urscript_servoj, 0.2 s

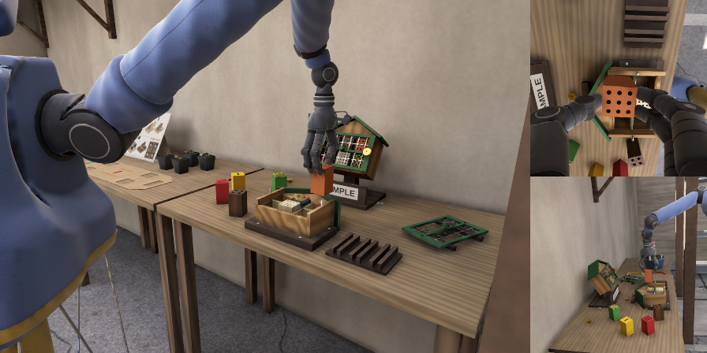R joints 22 130 -33 120 -65 27 -38, 388 -728 212, 0 -1 -100, -82 57 0, 44, tips 0 -33 176, 15 33 178, -15 33 178. Torso joints 590. Base. Camera -648 -688 480, 95 12 -28, 13 -99 -1
servoj([0.3752, 2.2622, -0.5846, 2.0943, -1.1417, 0.4775, -0.6708])
rq_move(181)
set_thumb([0.000, -0.033, 0.176])
set_index([0.015, 0.033, 0.178])
set_middle([-0.015, 0.033, 0.178])
set_torso([0.590])
set_base([0.000, 0.000, 0.0000])

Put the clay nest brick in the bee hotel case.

servoj([0.3923, 2.2420, -0.6108, 2.1390, -1.1276, 0.4395, -0.6733])
rq_move(206)
set_thumb([0.000, -0.018, 0.172])
set_index([0.015, 0.021, 0.175])
set_middle([-0.015, 0.021, 0.175])
set_torso([0.591])
set_base([0.000, 0.000, 0.0002])
